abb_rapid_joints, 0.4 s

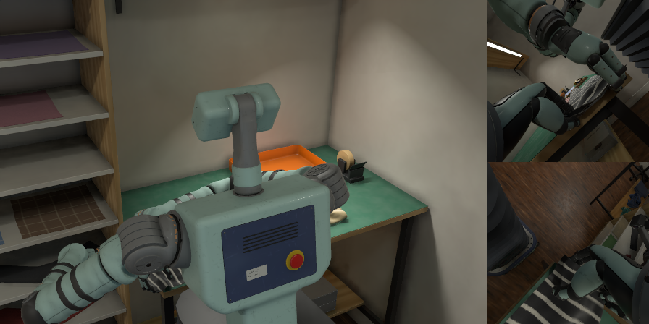R joints 83 4 -80 84 100 -99 38, 340 112 12, 0 -57 -82, 1 82 -57, 35, tips 13 15 104, 18 63 105, 4 63 105. L joints 30 50 -35 90 149 -68 -73, 433 137 13, -1 -62 -79, 0 79 -62, 0, tips 13 -26 104, 17 -38 104, 3 -37 104. Torso joints 196. Base. Camera -853 535 1013, 78 -44 -44, -48 -88 2
T_ROB_R: MoveAbsJ [83.0,4.2,-80.1,84.4,99.6,-99.5,38.2], vmax, fine, tool0;
T_ROB_R: g_MoveTo 35.3;
T_ROB_R: Set_thumb [12.8,15.4,104.5];
T_ROB_R: Set_index [17.6,63.2,105.3];
T_ROB_R: Set_middle [3.6,63.4,105.2];
T_ROB_L: MoveAbsJ [30.1,49.9,-35.4,90.3,149.2,-68.3,-73.3], vmax, fine, tool0;
T_ROB_L: g_MoveTo 0.0;
T_ROB_L: Set_thumb [13.0,-25.9,104.2];
T_ROB_L: Set_index [17.3,-38.1,104.1];
T_ROB_L: Set_middle [2.6,-36.8,104.4];
Set_torso [195.7];
Set_base [0.0,0.0,0.0];

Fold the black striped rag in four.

T_ROB_R: MoveAbsJ [83.8,4.4,-79.8,84.9,100.6,-100.0,38.8], vmax, fine, tool0;
T_ROB_R: g_MoveTo 35.1;
T_ROB_R: Set_thumb [12.9,15.3,104.5];
T_ROB_R: Set_index [17.7,63.3,105.3];
T_ROB_R: Set_middle [3.5,63.4,105.2];
T_ROB_L: Set_thumb [14.4,-41.4,99.2];
T_ROB_L: Set_index [16.1,-27.6,99.0];
T_ROB_L: Set_middle [3.8,-32.2,101.7];
Set_base [0.2,0.0,0.0];
